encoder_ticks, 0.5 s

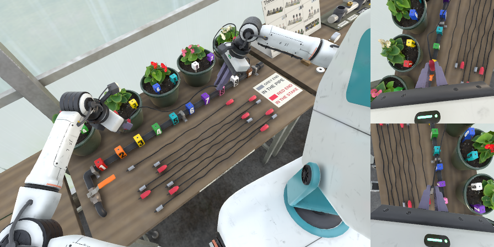R joints 92 32 -80 73 -83 81 -44, 596 -121 179, 15 34 -93, 99 -10 13, 13. L joints 111 56 -101 88 -77 74 -29, 570 285 213, 30 -22 -93, -85 -50 -16, 17. Torso joints 378. Base. Camera 72 192 813, 54 -14 -83, -41 -90 -12
3093,2411,1136,2883,1106,2970,1548,13,3309,2680,895,3053,1174,2892,1717,17,378,0,0,2048

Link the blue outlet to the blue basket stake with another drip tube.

3016,2393,1219,2867,1156,2798,1594,0,3259,2604,960,2958,1206,2702,1800,0,377,0,0,2048
